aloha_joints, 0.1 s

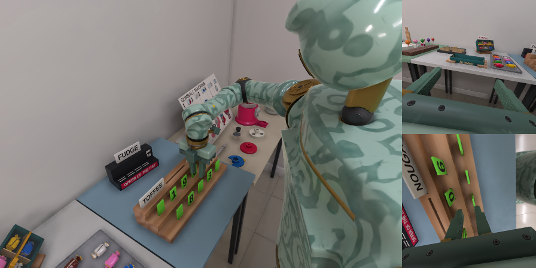R joints 72 62 -69 133 -145 115 142, 397 -252 110, 1 0 -100, -92 39 -1, 24. L joints -6 88 -76 121 45 103 107, 277 376 82, 97 -22 -7, -23 -97 -13, 110. Torso joints 202. Base. Camera 298 301 645, 13 -82 -56, -99 -16 0
[-0.111, 1.534, -1.321, 2.108, 0.792, 1.795, 1.863, 1.00, 1.249, 1.091, -1.201, 2.318, -2.531, 1.998, 2.478, 0.22, 0.202, 0.000, 0.000, 0.000]

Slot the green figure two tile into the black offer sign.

[-0.111, 1.534, -1.321, 2.108, 0.793, 1.795, 1.863, 1.00, 1.202, 1.093, -1.215, 2.337, -2.558, 1.963, 2.507, 0.22, 0.202, 0.000, 0.000, 0.000]
